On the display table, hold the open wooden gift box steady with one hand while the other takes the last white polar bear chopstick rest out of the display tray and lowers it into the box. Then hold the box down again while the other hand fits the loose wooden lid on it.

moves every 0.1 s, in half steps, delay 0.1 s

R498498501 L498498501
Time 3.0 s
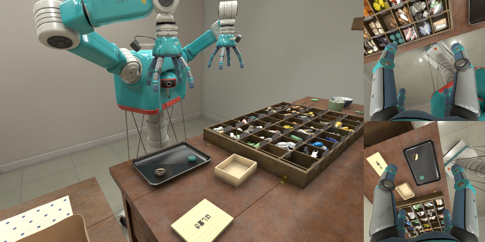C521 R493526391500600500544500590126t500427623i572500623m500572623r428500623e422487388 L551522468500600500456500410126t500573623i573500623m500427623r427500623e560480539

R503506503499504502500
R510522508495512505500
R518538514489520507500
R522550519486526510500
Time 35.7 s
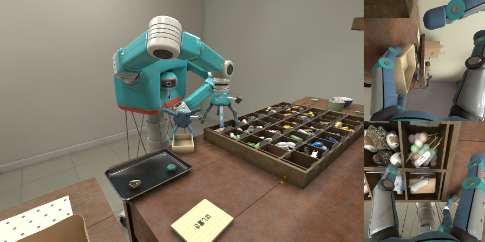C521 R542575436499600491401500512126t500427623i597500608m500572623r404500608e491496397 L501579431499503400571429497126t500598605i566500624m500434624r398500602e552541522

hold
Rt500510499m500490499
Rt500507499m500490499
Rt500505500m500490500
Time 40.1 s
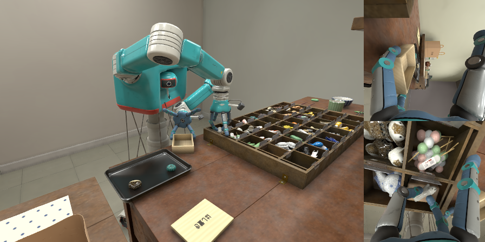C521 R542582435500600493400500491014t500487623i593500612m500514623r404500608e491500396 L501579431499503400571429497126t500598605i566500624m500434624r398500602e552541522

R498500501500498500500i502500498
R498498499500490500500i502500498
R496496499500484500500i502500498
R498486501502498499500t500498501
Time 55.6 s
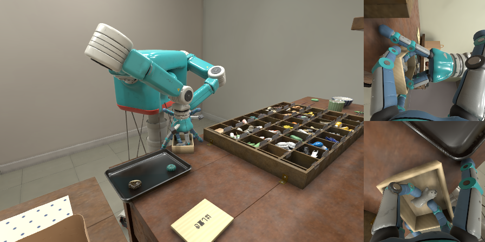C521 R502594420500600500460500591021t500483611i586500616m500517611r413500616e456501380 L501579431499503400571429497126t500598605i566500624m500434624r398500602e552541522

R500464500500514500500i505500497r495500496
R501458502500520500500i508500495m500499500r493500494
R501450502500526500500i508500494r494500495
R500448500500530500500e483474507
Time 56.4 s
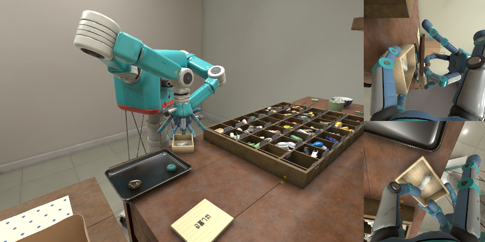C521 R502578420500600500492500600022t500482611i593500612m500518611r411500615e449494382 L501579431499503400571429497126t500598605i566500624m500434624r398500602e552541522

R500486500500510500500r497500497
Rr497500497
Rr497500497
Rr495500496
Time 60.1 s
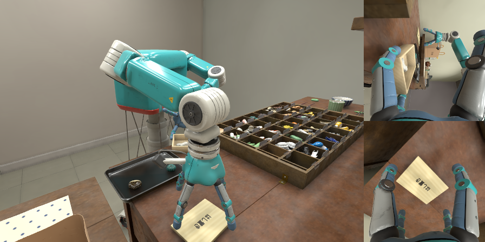C521 R512580329500600501574499567126t500427623i574500623m500573623r427500623e464511380 L501579431499503400571429497126t500598605i566500624m500434624r398500602e552541522

hold
R500498500
hold
hold
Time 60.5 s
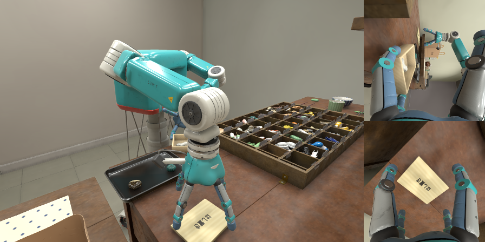C521 R512580329500600500574500567126t500427623i574500623m500573623r427500623e464511380 L501579431499503400571429497126t500598605i566500624m500434624r398500602e552541522

hold
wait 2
R498518501
R499540498
R501550498 L500498500
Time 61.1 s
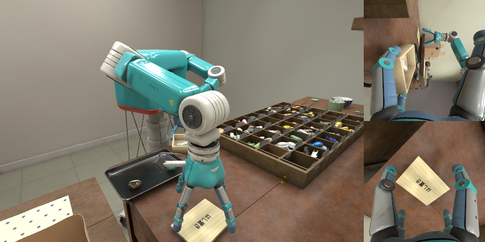C521 R512583329500600500574500567126t500427623i574500623m500573623r427500623e464512380 L501579431499503400571429497126t500598605i566500624m500434624r398500602e552541522

R500546500
R499534502
R498520501
R500506500498500501500
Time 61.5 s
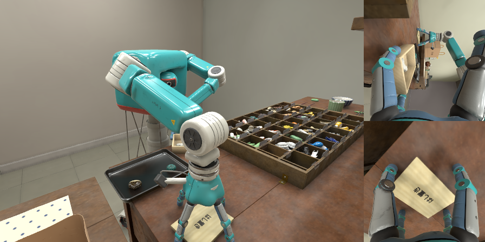C521 R512592328500600500574500567126t500427623i574500623m500573623r427500623e466518381 L501579431499503400571429497126t500598605i566500624m500434624r398500602e552541522

hold
hold
R498498501t500504500i495500501m500495500r505500500
R498496501t500512500i487500501m500488500r513500500
R500496500m500488500
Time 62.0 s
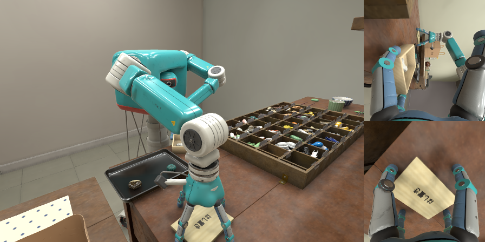C521 R512592328500600500574500567126t500429623i572500623m500572623r429500623e466519381 L501579431499503400571429497126t500598605i566500624m500434624r398500602e552541522

Rt500510500i489500500m500488500r511500500
Rt500507499i490500499m500488500r511500499
Rt500494500i489500500m500500501r512500500
Ri488500500m500501501r512500500
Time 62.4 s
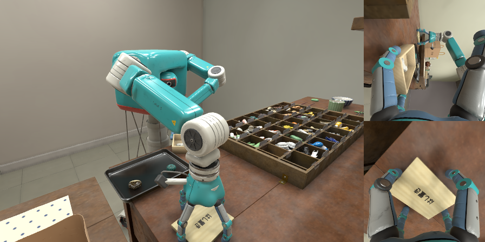C521 R512592328500600500574500567112t500438623i558500623m500563622r443500623e467519381 L501579431499503400571429497126t500598605i566500624m500434624r398500602e552541522

Ri487500500r513500500
Ri488500500r506500500
R498498501i495500500r505500500
Rt500510501i493500500m500492501r508500500
Rt500516502i485500499m500482502r516500499
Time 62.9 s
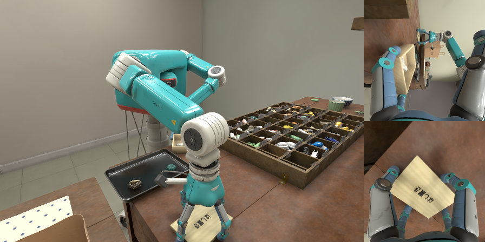C521 R512592328500600500574500567119t500431623i549500623m500564623r452500623e467519381 L501579431499503400571429497126t500598605i566500624m500434624r398500602e552541522

Rt500521501i477500497m500475501r524500496
R498494501t500517501m500476501
R498478501t500516501e502482499
R499456504
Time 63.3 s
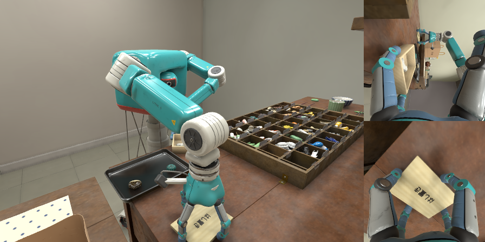C521 R512592328500600500574500567110t500437623i548500623m500561623r453500623e466518381 L501579431499503400571429497126t500598605i566500624m500434624r398500602e552541522

R499440519500496500500
R494440539500490500500
R492460569502480499500
R489482596502474499500
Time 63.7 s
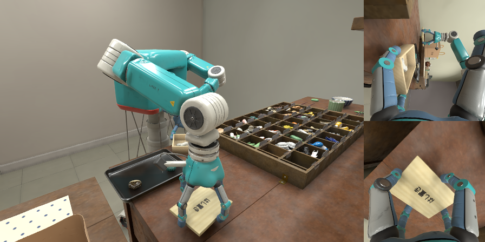C521 R512582332500600500572501570110t500437623i548500623m500561623r453500623e461509380 L501579431499503400571429497126t500598605i566500624m500434624r398500602e552541522

R486494609502472499500
R485498614502470499500e447466504
R488498615502468499500
R488498617502468499500
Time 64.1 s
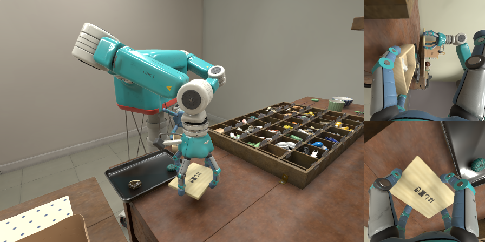C521 R510580354500600500556500583110t500437623i548500623m500561623r454500623e447500380 L501579431499503400571429497126t500598605i566500624m500434624r398500602e552541522

R486496616502470499500
R486498616502470501500
R487496613501470502500
R487496613501470502500e503488503
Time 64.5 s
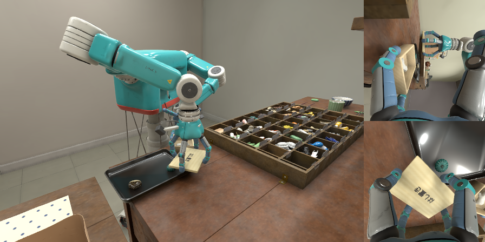C521 R507580378500600500536500593110t500437623i548500623m500561623r454500623e441497381 L501579431499503400571429497126t500598605i566500624m500434624r398500602e553541522

R485498614502470499500e511488503
R485498614502470499500e519490503
R486500609502472499500
R489502603502474501500
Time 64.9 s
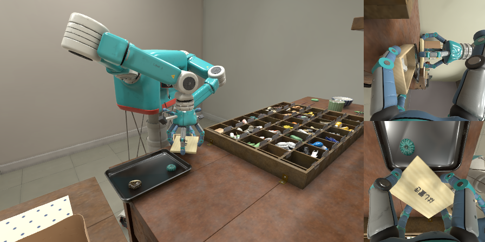C521 R505580402500600499514501599110t500437623i548500623m500561623r454500623e443495381 L501579431499503400571429497126t500598605i566500624m500434624r398500602e553541522

R491508579502482501500i477501496r523501496
R493514552i477501496r523501496
R494510524500498500500i477501496r523501496
R498504509i478501496r523501496
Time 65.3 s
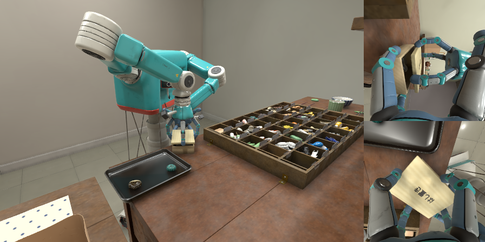C521 R503582419499600500501500600110t500437623i548500623m500561623r453500623e451495382 L501579431499503400571429497126t500598605i566500624m500434624r398500602e553541522

Ri478501496m501477501r523501496
Ri478501496m501477501r523501496
Ri478502497m501477501r523502496
Ri478502497m501477501r523502496
R498496501i478502497m501477501r523502496
Ri478502497m501477501r523502496
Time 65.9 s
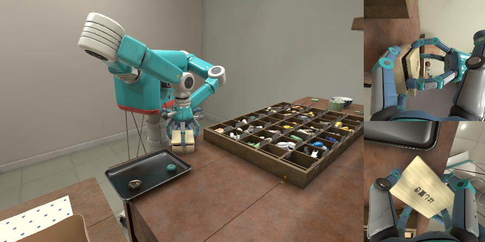C521 R503583420499600500501500600110t500437623i548500623m500561623r453500623e452495382 L501579431499503400571429497126t500598605i566500624m500434624r398500602e553541522

Ri478502497m501477501r523502496
Ri478502497m501477501r523502496
Ri478502497m501477501r523502496
Ri478502497m501477501r523502496
Ri478502497m501477501r523502496
R500500500i478502497m501477501r523502496
R499506498i478502497m501477501r523502496
R499508498i478502497m501477501r523502496
R500508500i478502497m501477501r523502496
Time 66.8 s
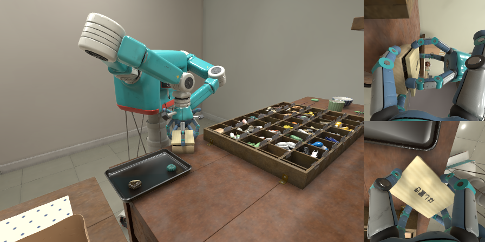C521 R503583420500600500501500600110t500437623i548500623m500561623r453500623e452496382 L501579431499503400571429497126t500598605i566500624m500434624r398500602e553541522

R500506500i478502497m501477501r523502496
R498506501i478502497m501477501r523502496
R498506501i478502496m501477501r523502496
R498504501502502499500i478502497r522502497
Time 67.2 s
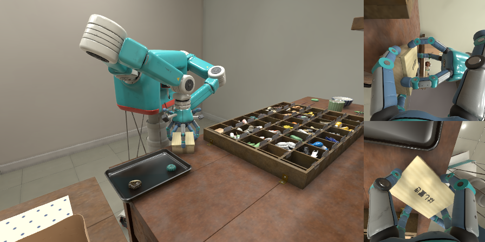C521 R503585420500600499501501600111t500437623i548500623m500561623r454500623e453496381 L501579431499503400571429497126t500598605i566500624m500434624r398500602e553541522

Ri478503497m501477502r522502497
Ri477503497m501477502r522503497
Ri477503497m501477502r522503497
Rt500517502i478503497m501477501r522503496
Ri478503497m501478501r522503497
Ri478503497m501478501r522503497
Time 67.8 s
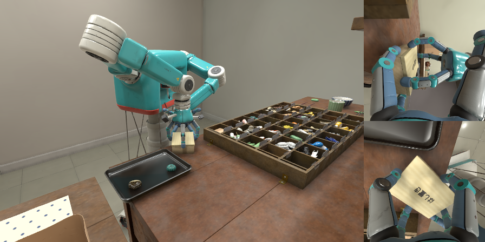C521 R503585420500600500501500600111t500437623i548500623m500561624r454500623e453497381 L501579431499503400571429497126t500598605i566500624m500434624r398500602e553541522

Ri477503497m501478501r522503497
Ri477503497m501478501r522503497
Ri478503497m501478501r522503497
Ri478503497m501478501r522503497
Rt500509501i487502499m501488501r513502499
R498500501t500501500i499500500m500499500r501500500
Rt500499500i501500500m500501500r499500500
Rt500498500i502500500m500503500r498500500
R498502501500500500500t500497500i503500500m500503501r497500500
R498510501t500495499i510500500m500507500r490500500
R498514501t500492500i520500500m500507500r477500500
R498516501t500495500m500506499r480500500
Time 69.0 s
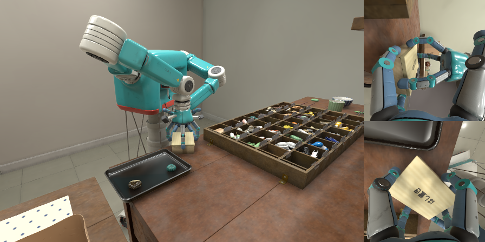C521 R503586420500600500501500600120t500433623i552500623m500566624r449500623e453497381 L501579431499503400571429497126t500598605i566500624m500434624r398500602e553541522

R498514501t500499501r487500500
Rm500501500
Ri501500500m500499500
Rt500501500m500498500
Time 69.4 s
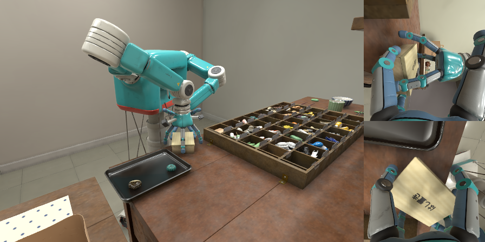C521 R503590420500600500501500600126t500429623i570500623m500572623r429500623e454499381 L501579431499503400571429497126t500598605i566500624m500434624r398500602e553541522

hold
R498498501i496500501r501500500
Ri491500503r509500503
hold
Ri491500502r509500502
Ri491500502r509500502
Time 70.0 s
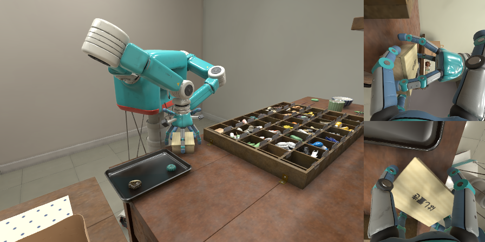C521 R503590420500600500501500600126t500430623i563500625m500570623r436500626e454499381 L501579431499503400571429497126t500598605i566500624m500434624r398500602e553541522

Ri491500502r509500502
Ri491500501r509500501
Ri491500501r509500501
Ri491500501r509500501
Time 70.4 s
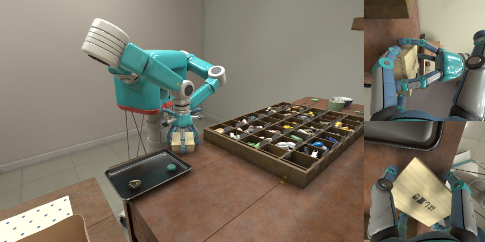C521 R503590420500600500501500600126t500430623i553500627m500570623r446500627e454499381 L501579431499503400571429497126t500598605i566500624m500434624r398500602e553541522

Ri491500500r509500500
Ri491500500r509500500
Ri492500500r508500500
Ri491500500r509500500
Li498500501m500502501
Li499500500m500501500
L498496509i501500500m500499500
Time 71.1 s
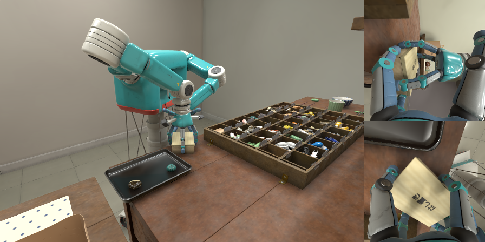C521 R503590420500600500501500600126t500430623i546500628m500570623r453500628e454499381 L501579431499503400571429497126t500598605i566500624m500434624r398500602e553541522

L498496523i501500500m500499500
R500488500 L498492540
R502470499 L499488550
R509454489500506500500 L499484556t500495505i503500500m500497500r506500506e524488518
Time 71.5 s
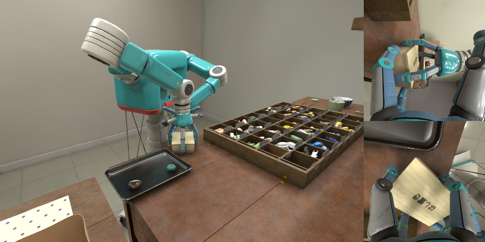C521 R503588420500600500501500600126t500430623i546500628m500570623r453500628e454498381 L501578437499503400571429497126t500598605i568500624m500432624r398500602e555541524

R526448468500516500500 L498478561t500486512i504500500m500496500r516500514e524484518
R543458447500526500500 L499476558t500481514r522500517
R559478434500532500500e514492505 L501480549t500482512i502500500m500498500r521500515
R565494426498536501500e530498504 L499486535t500487507r516500509
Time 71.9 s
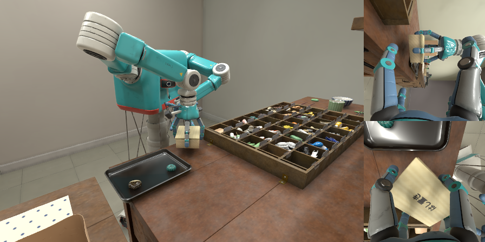C521 R509579412500600500515500599126t500430623i546500628m500570623r453500628e451495382 L501574449499503400571429497126t500584617i572500624m500428624r413500616e560538528

R566498424498536501500e536508503 L498492517m500499499r510500505
R564498424500536500500e536510503 Lt500496502r506500503
R564498424499538498500e541510505 Lt500498501
R565498426498538499500 Lr502500501
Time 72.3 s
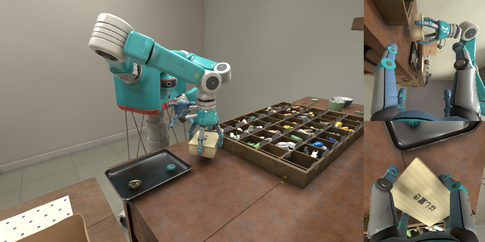C521 R524579395500600501541499591126t500430623i546500628m500570623r453500628e458496382 L501573453499503400571429497126t500574622i572500624m500428623r425500622e562537530

R565498426498536501500
R565500426498536501500
R562506429498536499500
R549518443498528499500
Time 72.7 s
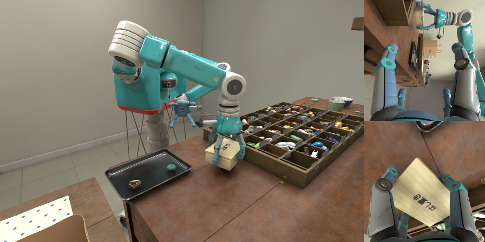C521 R538580380499600500564500577126t500430623i546500628m500570623r453500628e469500384 L501573453499503400571429497126t500573623i572500624m500427623r427500623e562537530

R525536468499514498500e538528508
R508542490
R499530498498502499500
R498518501
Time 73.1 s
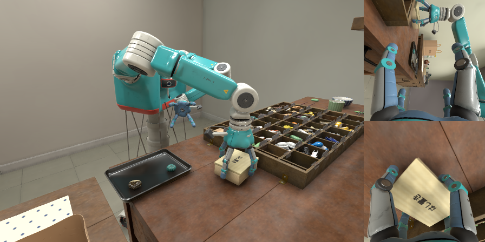C521 R543588374500600501572500570126t500430623i546500628m500570623r453500628e477506386 L501573453499503400571429497126t500573623i572500624m500427623r427500623e562537530

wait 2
R498498501i493500500r507500500
Ri497500500r503500500
Rt500499500i501500500m500501500r499500500
Rt500498500i502500501m500502500r498500501
Rt500496499i503500501m500503500r497500501
Rt500495499i504500501r496500501
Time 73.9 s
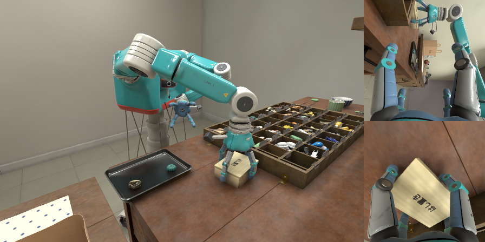C521 R543589374500600500572500569126t500428623i548500628m500572623r451500628e478507386 L501573453499503400571429497126t500573623i572500624m500427623r427500623e562537530

Rt500498500i512500499r490500499
Rt500501500i516500497m500498500r485500497
Rt500503501i516500496r485500496
Rt500503501i513500496r487500496
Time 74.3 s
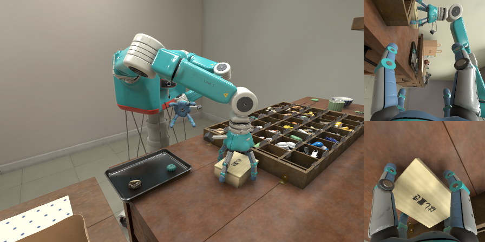C521 R543589374500600500572500569126t500426623i559500627m500572623r441500627e478507386 L501573453499503400571429497126t500573623i572500624m500427623r427500623e562537530

R498494501
R498484501i505500498r495500498
R500468500t500501500i503500499r497500499
R501446502r498500499
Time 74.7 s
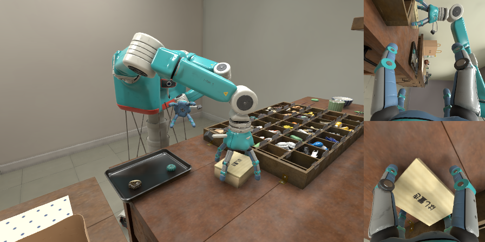C521 R543588374500600500572500569126t500428623i569500624m500571623r431500624e477507386 L501573453499503400571429497126t500573623i572500624m500427623r427500623e562537530

R499430502
R480428503499500502500
R460434505497502505500
R431454506496504507500e442458491
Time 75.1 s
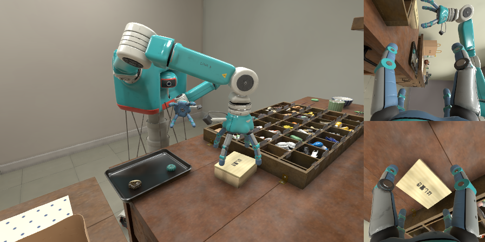C521 R541574374499600499572502569126t500429623i571500624m500571623r429500623e474501386 L501573453499503400571429497126t500573623i572500624m500427623r427500623e562537530

R407478509492504508500e428464488
R395494512491506511500e420478487
R394498512492506510500e418484489
R393498511492506510500
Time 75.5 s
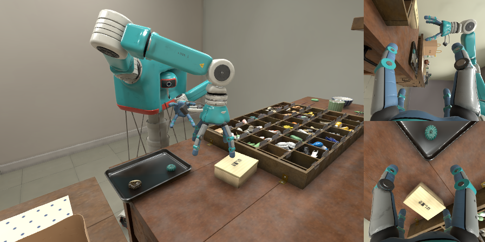C521 R521570376492599493574510566126t500429623i571500624m500571623r429500623e459494383 L501573453499503400571429497126t500573623i572500624m500427623r427500623e562537530

R394496512491506513500
R394496512491506513500
R395496512492506510500
R401498510492506510500
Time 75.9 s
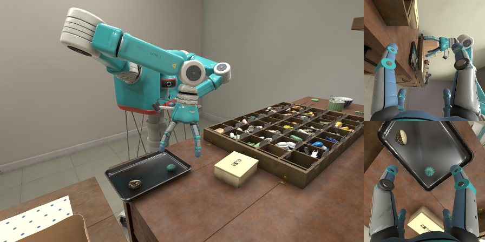C521 R498570378484598487576520562126t500429623i571500624m500571623r429500623e441492382 L501573453499503400571429497126t500573623i572500624m500427623r427500623e562537530

R409498510492504510500
R431498506494504508500
R454498504495502505500
R476498502
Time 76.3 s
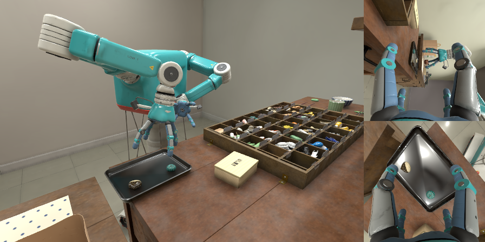C521 R481570380478596483577528558126t500429623i571500624m500571623r429500623e426495384 L501573453499503400571429497126t500573623i572500624m500427623r427500623e562537530

R490498503501500502500
hold
hold
R500496500
hold
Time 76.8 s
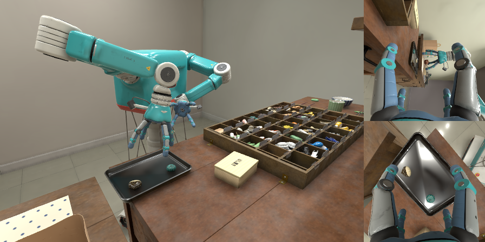C521 R479570380477596482576529558126t500429623i571500624m500571623r429500623e423495384 L501573453499503400571429497126t500573623i572500624m500427623r427500623e562537530

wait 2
R499518498
R499538496
R497550497
R499554498
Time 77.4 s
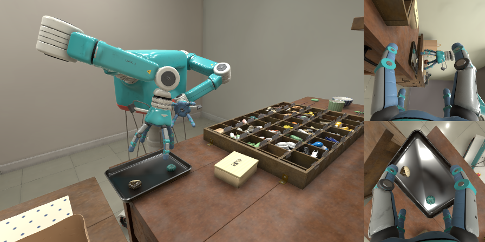C521 R479574379477596483576529558126t500429623i571500624m500571623r429500623e425496384 L501573453499503400571429497126t500573623i572500624m500427623r427500623e562537530

R506546507e535500492
R516532514
R526514520
R532504525
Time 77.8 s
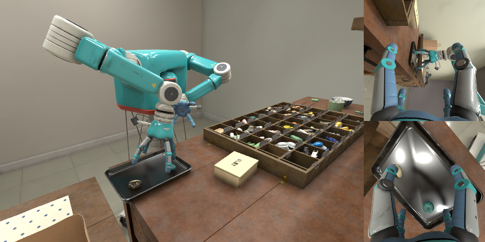C521 R481584380477596482576529558126t500429623i571500624m500571623r429500623e432496382 L501573453499503400571429497126t500573623i572500624m500427623r427500623e562537530

R535498528
R535496530
R535496528m500502500
R534498526
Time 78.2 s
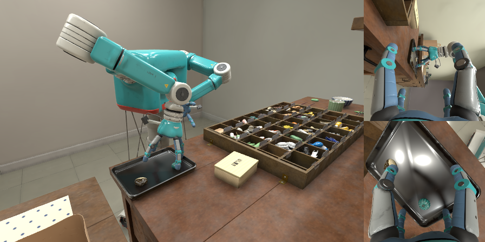C521 R488585386477596482576529558126t500429623i571500624m500570623r429500623e441496381 L501573453499503400571429497126t500573623i572500624m500427623r427500623e562537530

R533498528
R535498528m500503499
R532498526e545494506
R527498522
